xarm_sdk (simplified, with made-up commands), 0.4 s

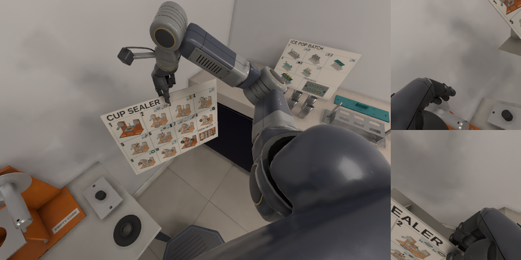R 499 -177 472, -21 0 -98, 98 -2 -21, 0, tips 15 40 124, 23 53 125, 4 52 125, -10 43 56, -22 42 50. L 322 352 383, 32 -12 -94, -88 32 -34, 96, tips 15 12 123, 21 -106 124, 4 -106 125, -13 -107 122, -28 -104 102. Base. Head -33 50. Camera 98 -41 797, 54 -35 -77, -54 -84 0
right.set_servo_cartesian([499.2, -177.4, 471.7, -167.8, 0.1, 89.0])
right.set_gripper_position(0)
right.move_thumb(14.6, 40.4, 123.7)
right.move_index(23.0, 52.9, 124.5)
right.move_middle(3.8, 52.2, 124.8)
right.move_ring(-10.5, 43.1, 56.0)
right.move_little(-22.0, 41.8, 50.5)
left.set_servo_cartesian([322.0, 352.1, 382.6, -160.0, -0.1, -110.0])
left.set_gripper_position(850)
left.move_thumb(15.1, 12.0, 123.1)
left.move_index(21.1, -105.7, 124.2)
left.move_middle(4.0, -106.2, 125.3)
left.move_ring(-12.5, -106.9, 121.5)
left.move_little(-28.1, -104.4, 102.2)
base.move(0.0, 0.0, 0.0)
head.move(-32.7, 50.3)

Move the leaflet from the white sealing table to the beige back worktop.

right.set_servo_cartesian([499.1, -174.4, 473.0, -167.8, 0.2, 89.0])
right.set_gripper_position(1)
right.move_thumb(15.7, 65.8, 111.7)
right.move_index(20.8, 41.1, 119.4)
right.move_middle(5.0, 39.3, 117.1)
right.move_ring(-10.7, 43.4, 55.9)
right.move_little(-21.6, 41.8, 50.4)
left.set_servo_cartesian([321.9, 355.0, 381.7, -159.9, -0.2, -110.0])
base.move(-1.3, -33.8, -0.2)
